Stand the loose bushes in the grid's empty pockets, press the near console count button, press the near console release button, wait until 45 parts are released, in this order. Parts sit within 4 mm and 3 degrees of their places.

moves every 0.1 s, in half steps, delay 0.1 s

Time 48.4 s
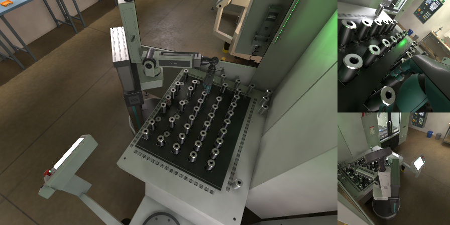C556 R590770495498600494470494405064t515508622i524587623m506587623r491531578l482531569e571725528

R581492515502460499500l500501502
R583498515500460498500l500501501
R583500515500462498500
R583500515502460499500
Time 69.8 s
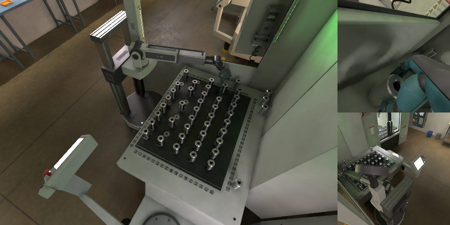C556 R636789548500600500600500494053t515514622i523582623m506582623r491531579l482532571e583737549

Rt500504500i500498500m500497500r500500499l501500500
Rt500495501i500501500m500500501r500500501l500500502
Ri500497500m500496501
Rt500496500m500496500
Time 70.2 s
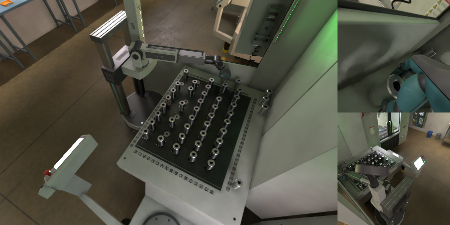C556 R636788548500600500600500494049t515515622i524580623m506578623r491531578l482532570e583737549

Rm500495500
Ri500496500m500497500
Ri500494500m500499500
Ri500494500
R499500498t500504500i500497500m500496499
Rt501515498i499492499m500491498r500499497l501500498
Rt502526494i499486498m500485496r500499496l502499496
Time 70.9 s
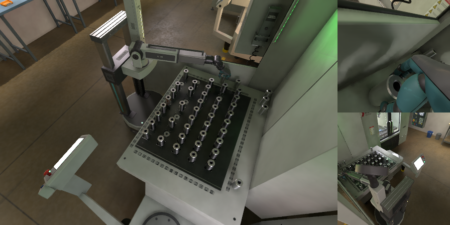C556 R636788548501600500600499494047t515513622i524575623m506575623r491531578l482532570e583737549

Rt503531490i498481496m499482494r500499496
Rr500499496l502500496
Rt502532489i498479495m499479493r500499496l502500496
Rr500499496l501499496
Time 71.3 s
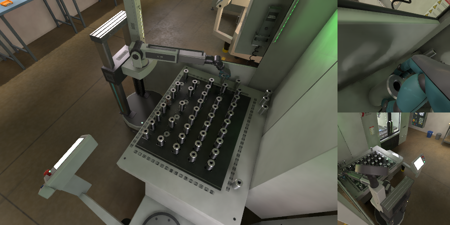C556 R636789548501600500600499494040t515518622i524574623m506573623r491530574l483531565e583737549

Rm500480493r500499496l501499496
Ri497480496r500499496l500499496
Rt503533489r500499496
R499498498r500499496l500500498
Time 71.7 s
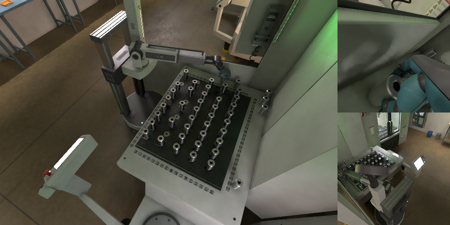C556 R636789548500600500600500494040t515518622i525573623m506573623r492528570l484530560e583737549

R499484498r500500496
R499464498
R499436498r500500497l500501499
R496408499
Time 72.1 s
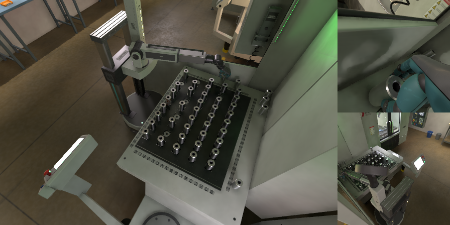C556 R636785548500600500600500494040t515517622i524573623m506572623r492528567l483530558e583735549

R490394500500496500500
R475394500500492500500
R445414499502482500500r500501498
R414438500502474500500
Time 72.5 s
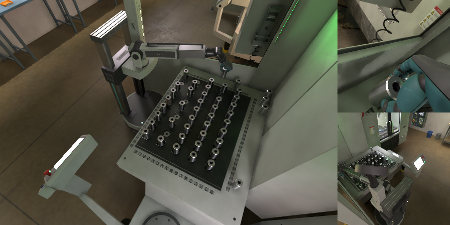C556 R633765548501600500600499499040t515517622i524572623m506572623r492528565l483531557e581719548

R397466503500468500500
R390484503500464502500
R390492503501464502500
R388496503501464502500
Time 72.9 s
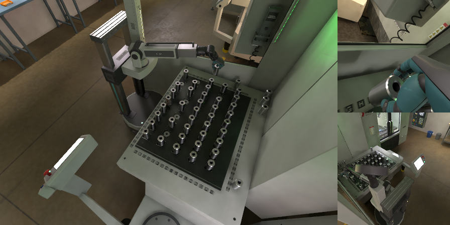C556 R611760548500600500597500522040t515517622i524572623m506572623r492529564l483531556e563713544

R387498502501464502500
R390502503500466502500
R399520503500468502500
R409542501501470502500
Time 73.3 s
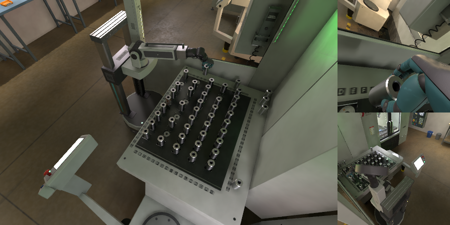C556 R588761549501600499589500546040t515517622i524572623m506572623r492529564l483531556e543714541

R438562500501480502500
R471568499501490502500
R492560500
R498544500
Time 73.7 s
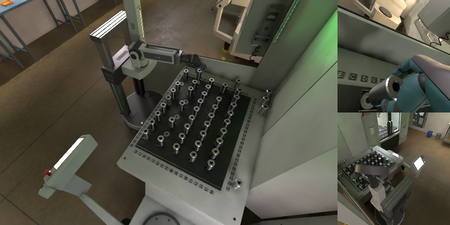C556 R577775550500600500582500557040t515517622i524572623m506572623r492529564l483531556e533725539

R499520498
hold
hold
hold
hold
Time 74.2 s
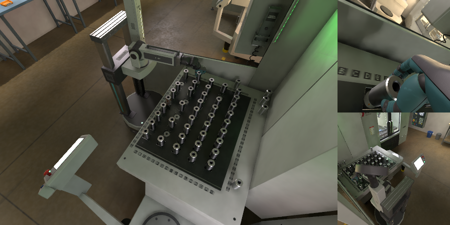C556 R577780550499600500582501557040t515517622i524572623m506572623r492529564l483531556e533730539

hold
R499502498
R499512498
R500516498
R501514496
R499514498
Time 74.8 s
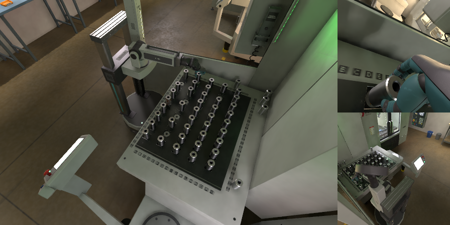C556 R577783550499600500582501557040t515517622i524572623m506572623r492529564l483531556e533733539

R499512498
R500510498
R500506498
R500502498
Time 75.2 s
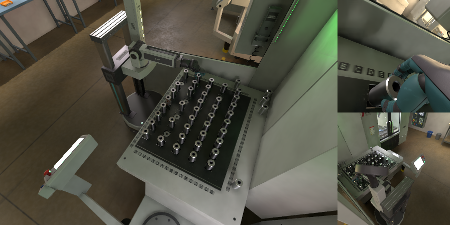C556 R577787549499600500582501557040t515517622i524572623m506572623r492529564l483531556e533736538

R498506500t503526493i498486497m500486496
R498508500t501509499i499495500m500495499
R499508498t500499500i500501500m500501500r500500501
Rr500500501
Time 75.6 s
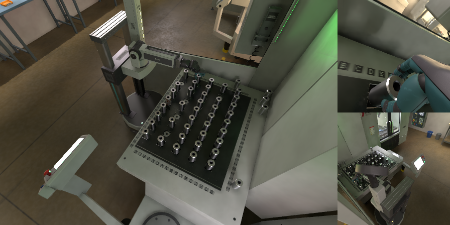C556 R577788549500600500583500556041t515516622i524573623m506572623r492529564l483531556e533737538

Rt500499500i500501500m500501500r500500499
Rr500500499
Rt500497500i500502500m500502500
Rt500495499i500507499m500506499r500500503l500500503
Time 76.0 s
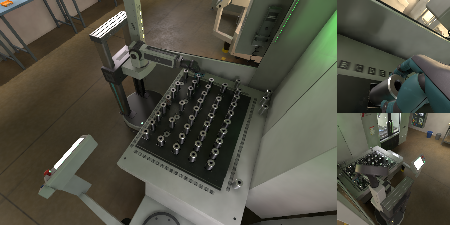C556 R577789549499600500582500557045t515514622i524575623m506575623r492529565l483531557e533737538

Rt500495500i500510499m500511499r499501505l500500505
Rt500495500i499510500m500510500r499501505l500501510
Rt500498500i499505500m500506500l500500506
Rr500501503
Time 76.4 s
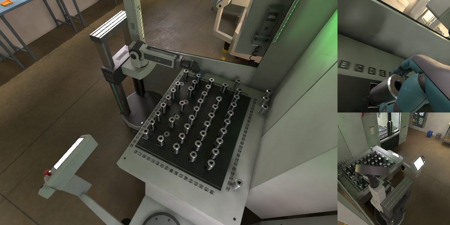C556 R577789549499600500582501557060t515509622i524584623m506584623r492529570l483531562e533737538

Rt500501500r500501503l500500502
R500482498r500501503l500501503
R500452498r500501503
R511426496500502500500r500501503l500501502
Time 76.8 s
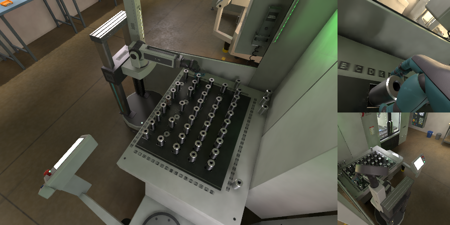C556 R577786549499600500582501557062t515509622i523586623m506586623r492531575l482531566e533736538

R529412492500506500500l500501502
R557424487500512500500t500498500i500502500m500502500l500501504
R585452481502520499500r500500501
R604480475502524499500l500500502
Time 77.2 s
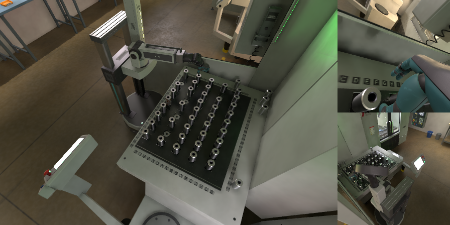C556 R585770548499600500586501551064t515508622i523587623m506587623r492532578l482532569e538723538

R611494473500524498500
R613498473499524498500
R613500475500526498500
R613500475500526498500
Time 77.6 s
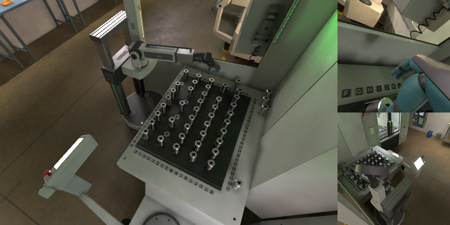C556 R608768543500600500594500535066t515507622i523588623m506588623r492531578l482532570e557720536

R611502473499526496500
R611502475499526496500
R609502474499526496500
R611500473499526498500
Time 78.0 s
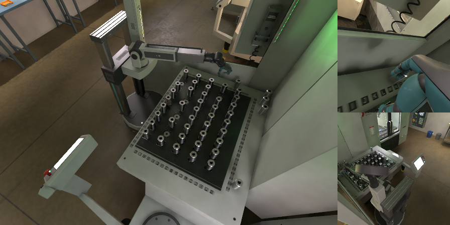C556 R632768538500600501599499517066t515507622i523588623m506588623r492531578l482532570e578720535

R611500473499526498500
R606502476499524496500
R598506478499524496500
R581512480499520498500
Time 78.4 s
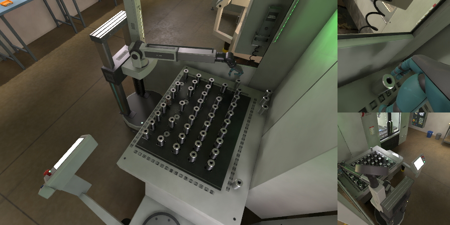C556 R655769533501600500600499499066t515507622i523588623m506588623r492531578l482532570e599720534

R557520487500514498500
R535520492500508498500
hold
R502502499
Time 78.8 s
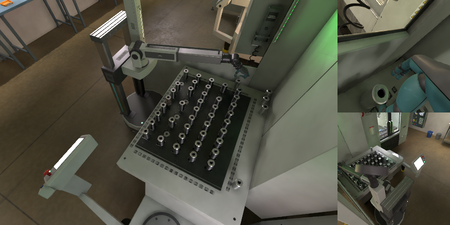C556 R666772531502600500599498490066t515507622i523588623m506588623r492531578l482532570e612723534

hold
hold
R500516498
R500534498t500502500i500497500m500498500
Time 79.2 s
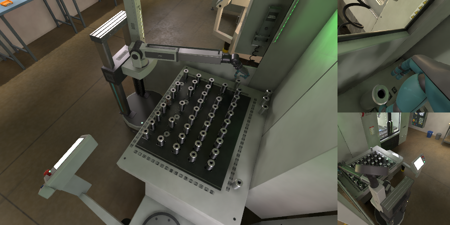C556 R666773531502600500599498490066t515507622i523588623m506588623r492531578l482532570e612724534

R500550498t500503500i500498500
R500554500500500502500t501511500i500494501m500494500r500499497l501500498
R500550500t500502500i500497500m500498500r500500499l500500501
R499540498t500502500i500497500m500496500
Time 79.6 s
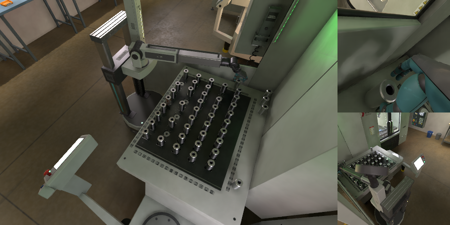C556 R666783531501600500599499490056t515513622i523584623m506584623r492531577l482532569e613732534

R499528498t499499500i500500499r500500501
R499516498i500502500m500498500
R499508498t500509499i500496500m500494499r500499497l501500498
Rt501500500i500499500m500499500r500500499l501500500
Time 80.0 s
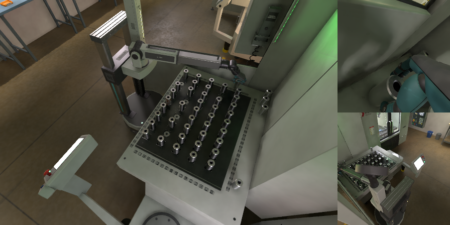C556 R666789531501600499599499490054t515513622i523583623m506582623r492531578l482532571e613737535

Rt500503500i500498500m500498500
Rt500497500i500501500m500503501
Rt500499500i500499500m500499500l500501501
Rt500503500i500496500m500495500
hold
Ri500496500m500495500
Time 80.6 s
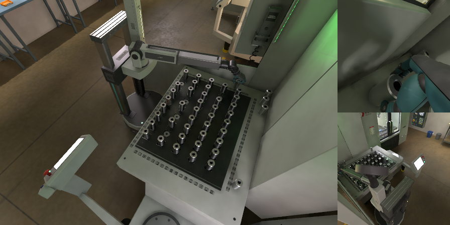C556 R666789531501600499599499490049t515515622i523580623m506579623r492531578l482532570e613738534

Rt500498500i500495500m500495500
Ri500495500m500499500
Rt500499500i500499500
Rt501513498i500494499m500494498r500499498l501500499
Rt502526494i499488498m500487496r500499496l501499496
Rt503534489i498483496m499483494l502499496
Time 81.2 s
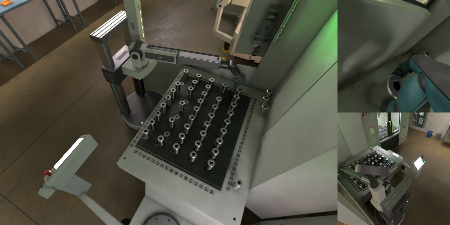C556 R666789531501600499599499490044t515516622i524575623m506575623r492531578l482532570e613738534

Rt503532490i498483497r500499496l502499496
Rt503533489i498481496m499482494r500499496l502500496
Rr500499496l501499496
Rr500499496l501499496
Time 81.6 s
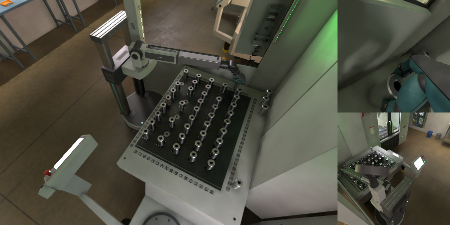C556 R666789531501600499599499490040t515518622i523574623m506573622r492530573l483531565e613738534

Rr500499496l500499496
R500496498
R500482498r500499496l500500498
R500464498r500499496l501501498
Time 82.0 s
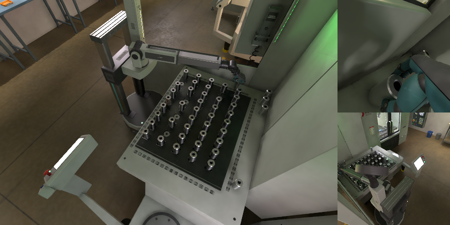C556 R666789531501600499599499490040t515518622i524574623m506573622r492529569l483530560e613738534

R498436500500500498500
R496412499r500500497l500501499
R489388495
R478386487500502500500
